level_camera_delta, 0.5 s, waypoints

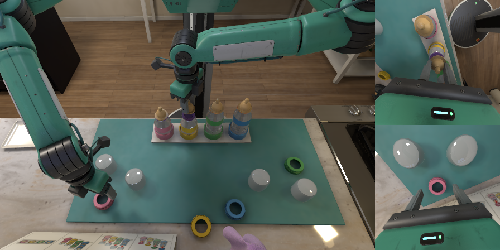R -269 596 211, 0 100 0, 95 0 -32, 78. L -7 505 457, 2 100 1, 52 -2 86, 31. Base. Camera 668, -2 80 60, 100 2 0

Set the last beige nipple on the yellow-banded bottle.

R496516492499495500500 L501500500500500500492 B500500500
